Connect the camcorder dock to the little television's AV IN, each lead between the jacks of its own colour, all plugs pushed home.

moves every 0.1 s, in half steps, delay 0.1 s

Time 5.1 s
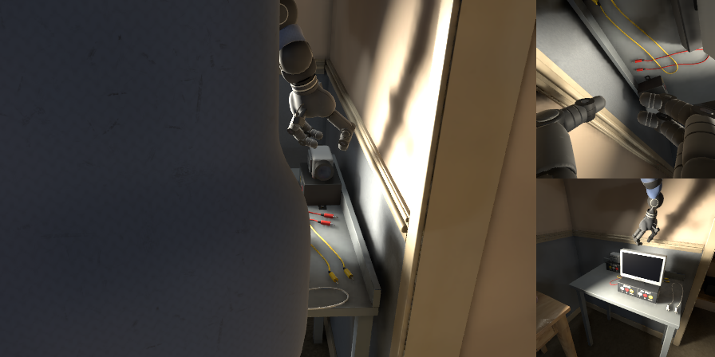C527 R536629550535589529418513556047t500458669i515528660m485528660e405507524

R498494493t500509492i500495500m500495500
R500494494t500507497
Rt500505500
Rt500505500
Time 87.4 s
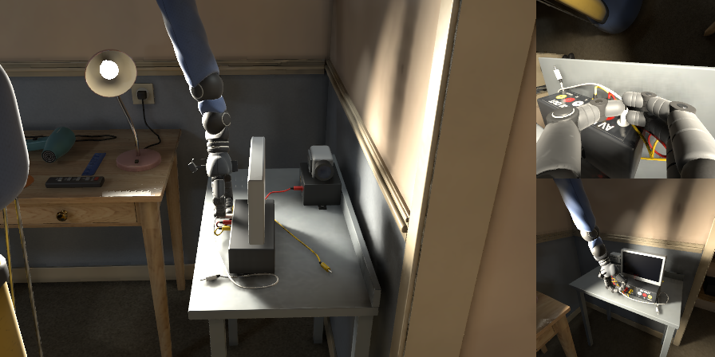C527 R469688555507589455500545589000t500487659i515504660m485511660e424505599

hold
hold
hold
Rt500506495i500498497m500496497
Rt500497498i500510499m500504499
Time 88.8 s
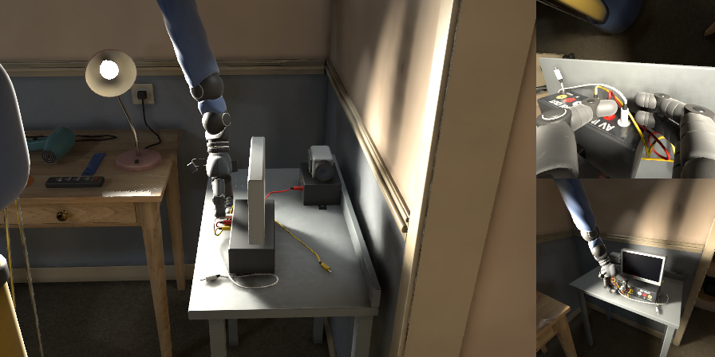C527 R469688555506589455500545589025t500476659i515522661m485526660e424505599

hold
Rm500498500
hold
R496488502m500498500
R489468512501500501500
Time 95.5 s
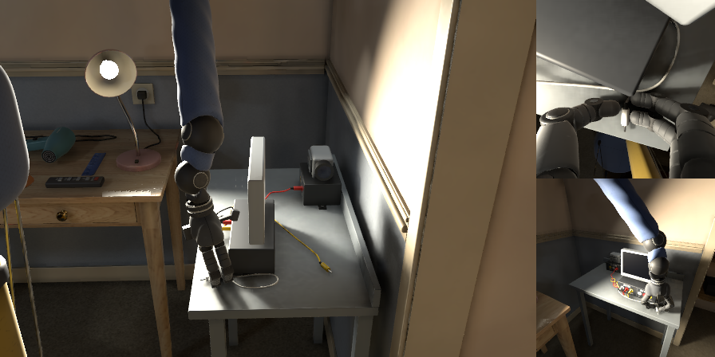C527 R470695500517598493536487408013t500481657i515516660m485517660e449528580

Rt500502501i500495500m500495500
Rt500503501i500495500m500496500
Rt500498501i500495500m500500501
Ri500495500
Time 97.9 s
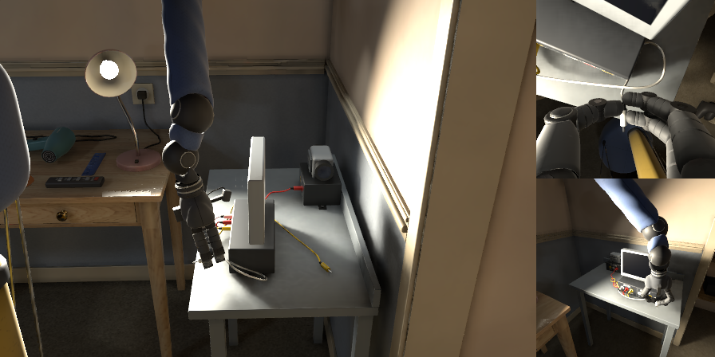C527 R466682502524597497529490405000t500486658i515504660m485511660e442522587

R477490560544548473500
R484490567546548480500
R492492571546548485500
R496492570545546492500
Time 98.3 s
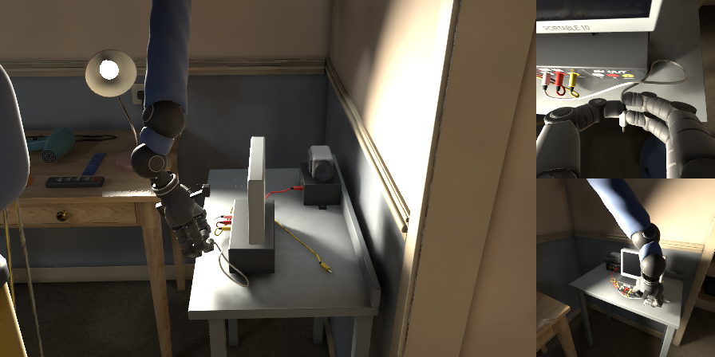C527 R463681514543589513496516401000t500486658i515504660m485511660e441523587

R496494572545546498500
R497494571547546502500
R496494572547546505500
R496494572547548511500
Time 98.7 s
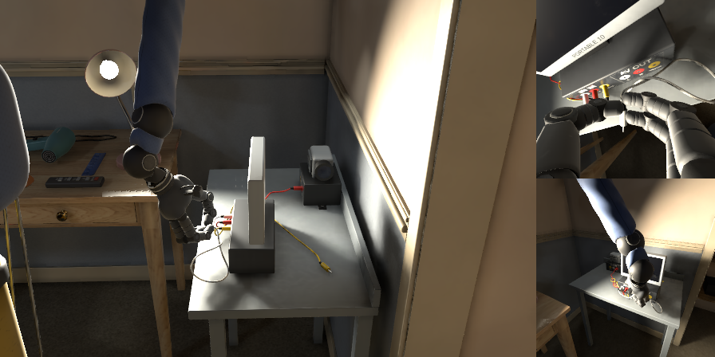C527 R462679530551582525466547418000t500486658i515504660m485511660e439521589

R495494574549550515500
R495494577552552518500
R495492582555554523500
R500492589556558530500
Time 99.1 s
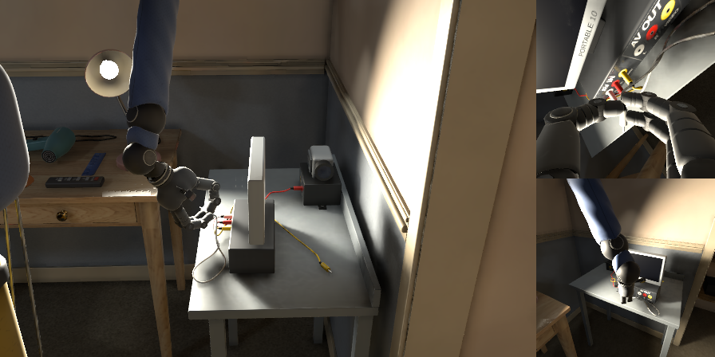C527 R462679546554577535437564456000t500486658i515504660m485511660e435518592

R505492592557562533500
R514490594555566537500e468464523
R527488592551566542500
R541486592544568546500
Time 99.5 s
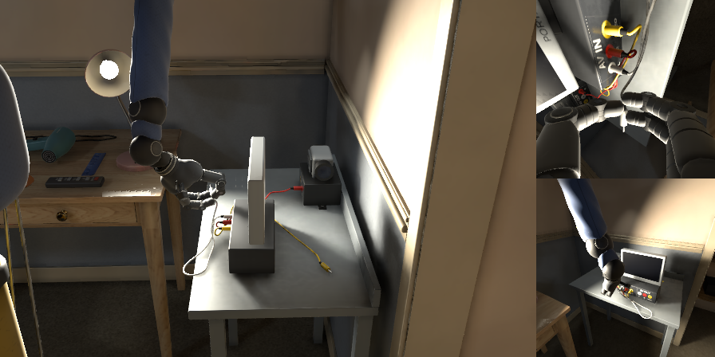C527 R463677566553574541416552515000t500486658i515504660m485511660e430512595

R552486588535570548500
R561488581523570549500
R570494572511570548500
R572502561499564545500
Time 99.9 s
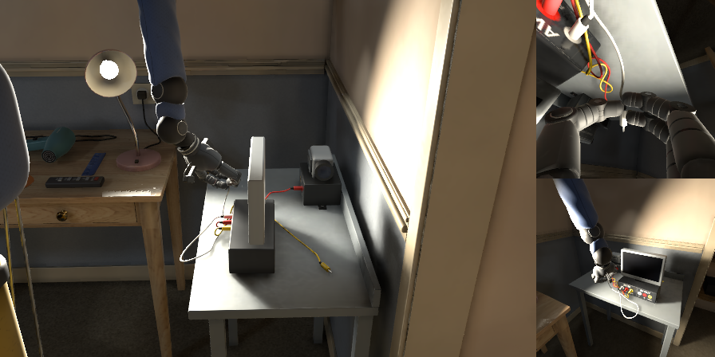C527 R473676584548580536427514566000t500486658i515503660m485511660e421500600

R569504549489558542500
R565506538479552538500
R561508531473546535500
R558512526469542531500
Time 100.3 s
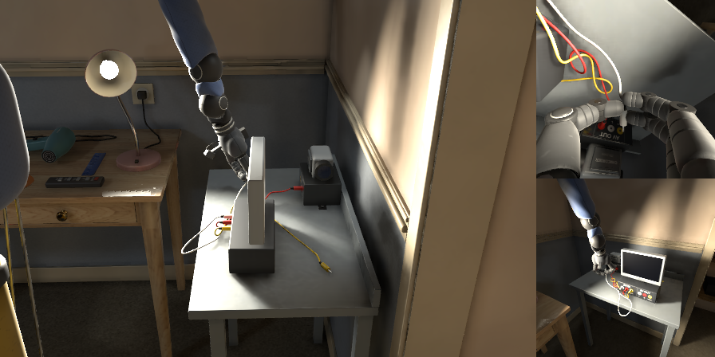C527 R486677595535592516456501590000t500486658i515503660m485511660e419494600

R553514522466540528500
R550516519464536527500
R546518515466530523500
R543520512465526520500
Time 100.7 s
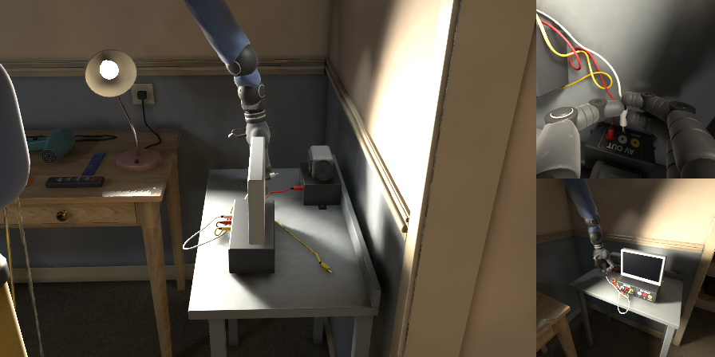C527 R497681600514598487484516598000t500486658i515503659m485511660e427503597

R534518510471522517500
R530514506475518512500
R521512503479514511500
R516508501485512508500
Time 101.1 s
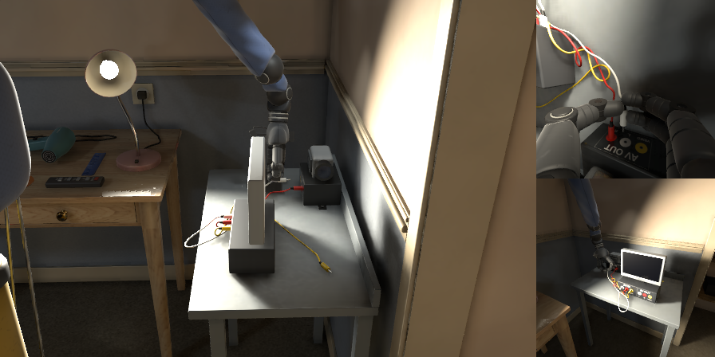C527 R505685603496593463498537593000t500486658i515503659m485511660e439520589

R508504500492506503500
R503498497
hold
hold
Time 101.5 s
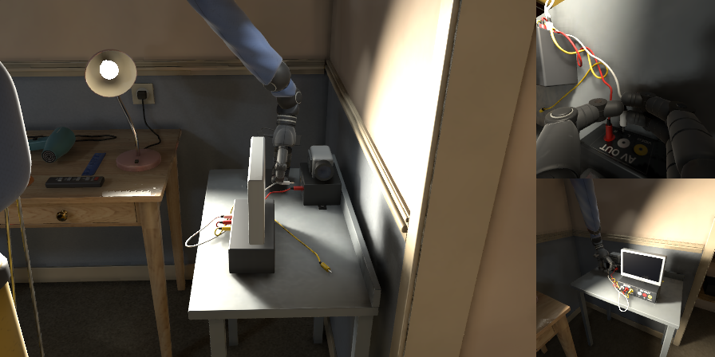C527 R508688603489588454502546589000t500486658i515503659m485511660e443528585

R508492497501496499500
R520492496501492499500
R521494498
R517494496
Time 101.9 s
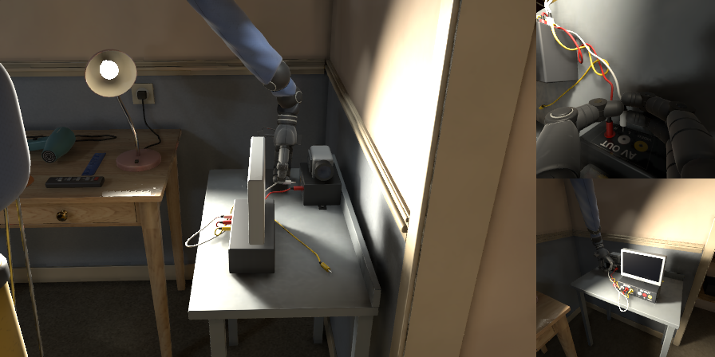C527 R510687603491589454500546589000t500486658i515503659m485511660e443528585

R513494495
R510494493
R507494495
R508492497
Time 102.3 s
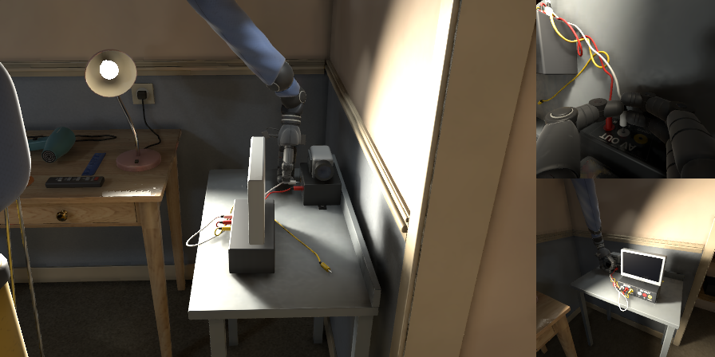C527 R513688603491589454499546589000t500486658i515503659m485511660e444530584

hold
hold
hold
R507494495
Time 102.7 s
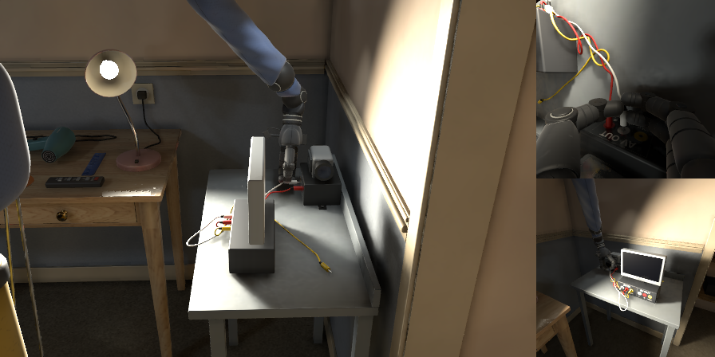C527 R514687604491589454499546589000t500486658i515503659m485511660e445531583

R511494497
R517494496497498500500
R518494495493498499500
R521494495491498498500
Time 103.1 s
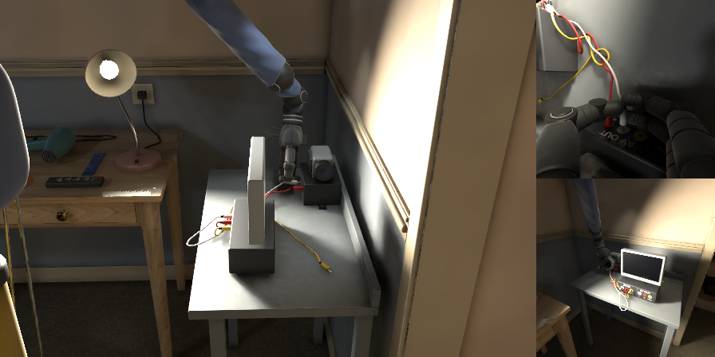C527 R514687604491588453499547588000t500486658i515503659m485511660e445533583

R521494495491498498500t500510494i500493496m500490495
R522494493497498500500
R521492495504498498500
R522488491510498498500t500511493
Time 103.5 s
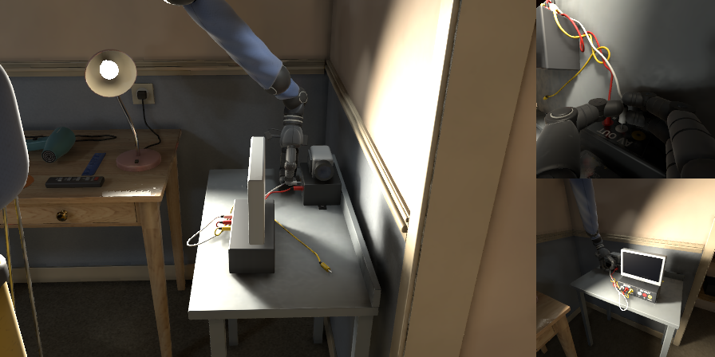C527 R515688604492586450498550586000t500485659i515504661m485511660e444538582

R521486495511498500500
R522486493514498499500
R524488495515498498500
R527488495507498498500
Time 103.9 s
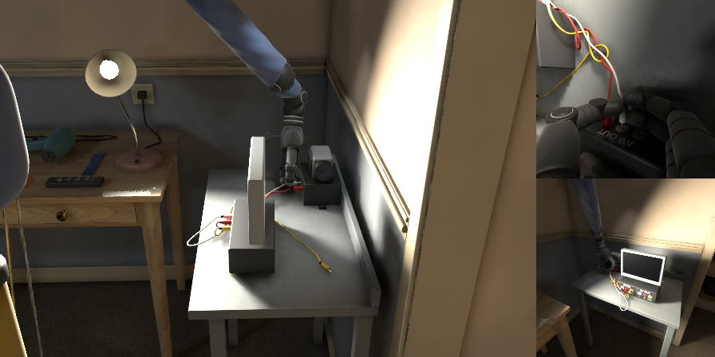C527 R515688604493590457496543590000t500486659i515505661m485511660e445532583

R525488496494498497500
R524488498491500498500
Rt500511493i500489492m500489495
R522484493499500499500
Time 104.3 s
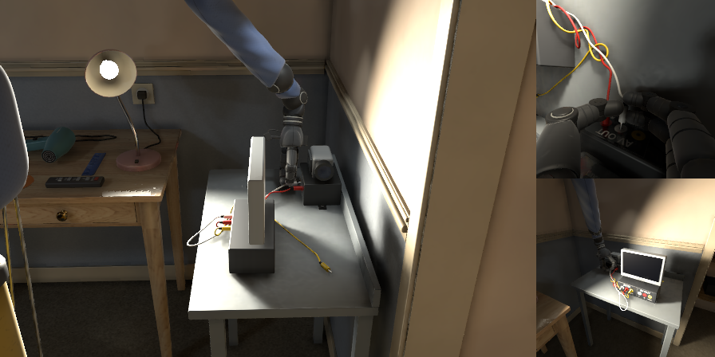C527 R515689604493589455496545589000t500486659i515505662m485511660e445533583

hold
hold
hold
hold
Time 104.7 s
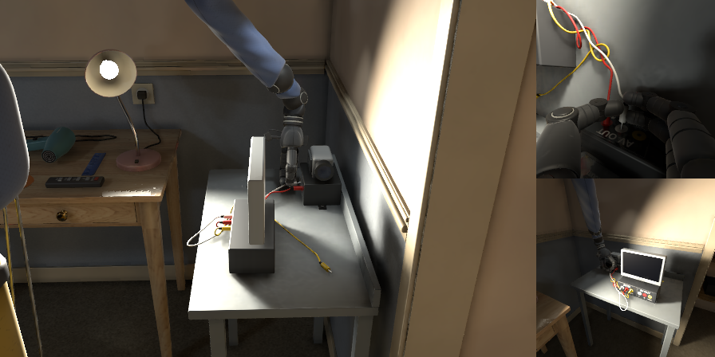C527 R515689604493589454495545589000t500486659i515505663m485511661e445533583

hold
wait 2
R528488493496500496500
R528490493493500496500
R524492498491500498500
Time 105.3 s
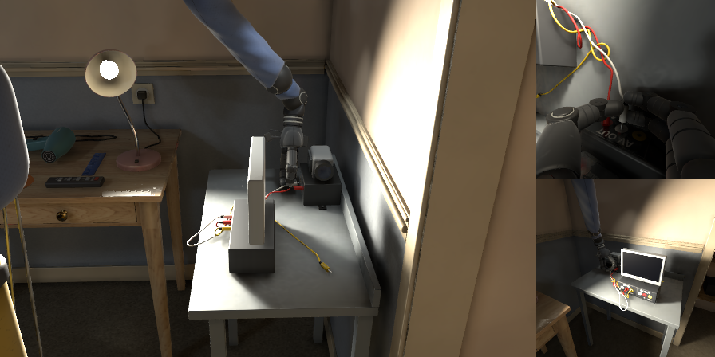C527 R515689603493588453495547588000t500486659i515506663m485511661e445534582

R517490499491502498500
R515488495497502497500
R515486492504500498500
R515486492508500500500
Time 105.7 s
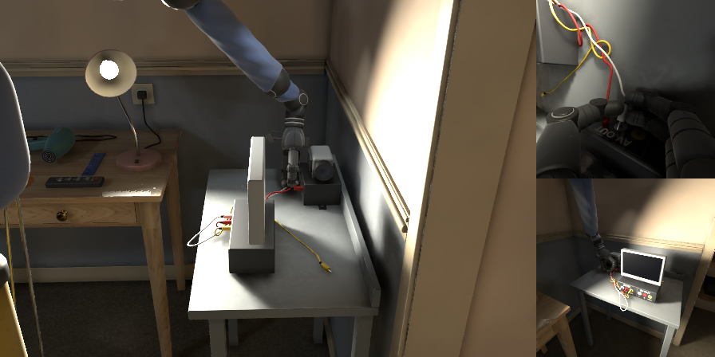C527 R516690603494586449496550586000t500487659i515508665m485510660e445540582

R513486495510500501500
R511488497510500501500
R514488497511500500500
R514490497513500501500
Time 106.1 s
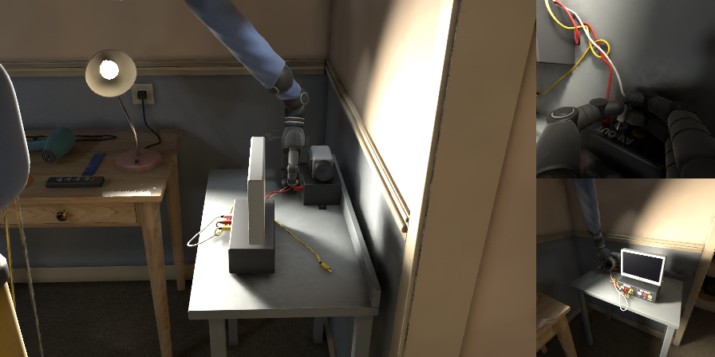C527 R516689604494589455496545589000t500486659i515508665m485510660e446534582

R513490495510500501500
R515490495500500500500
R514490497492500500500
R508490497490500502500
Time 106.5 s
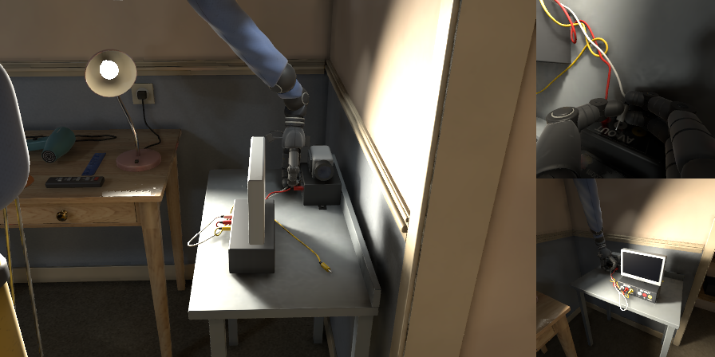C527 R517689604495591458496542591000t500486659i515508665m485510660e446531582

R507488495
hold
hold
R505490494
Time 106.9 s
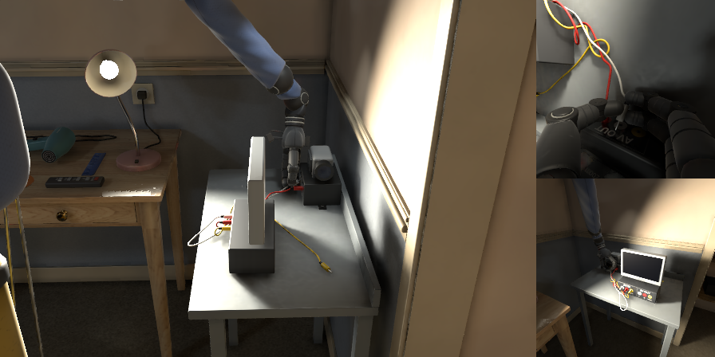C527 R517689604494589454496546589000t500486659i515508665m485509660e446534582

R503490494
R500490494
R500490494
hold
